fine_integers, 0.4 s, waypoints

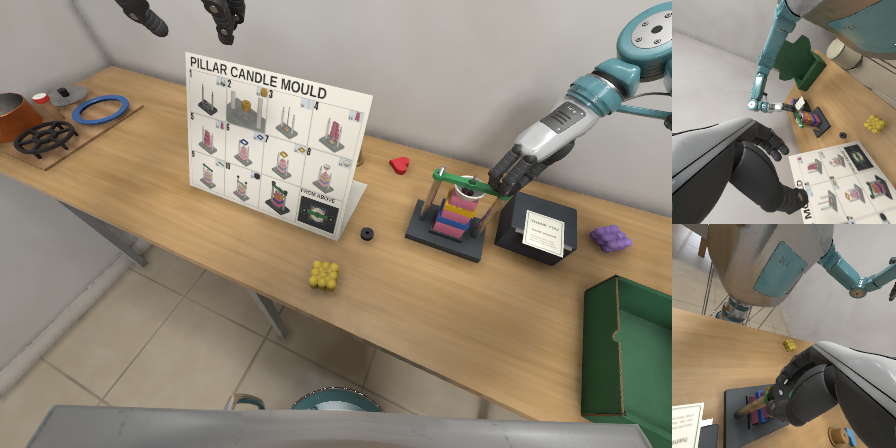R 480 -293 180, 0 0 -100, -39 92 0, 22, tips 15 29 124, 21 68 125, 4 65 126. L 451 152 419, 46 -3 -89, 7 100 0, 54, tips 15 -12 124, 21 -81 125, 4 -82 125. Base. Head 2 54. Camera 145 2 521, 58 2 -81, 3 -100 0
47953,-29302,18032,-6168,30779,-35,2248,1524,2901,12447,2099,6754,12496,365,6544,12552,45103,15202,41921,973,26626,-195,5362,1525,-1243,12433,2094,-8056,12514,374,-8153,12497,0,0,0,280,9507

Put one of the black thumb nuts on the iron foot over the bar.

47945,-29251,18007,6033,30837,7,721,1628,4587,11951,2100,5742,12192,403,6076,12407,45103,15198,41920,973,26627,-194,5364,1531,-1253,12435,2088,-8037,12517,379,-8134,12493,3,13,-1,278,9506
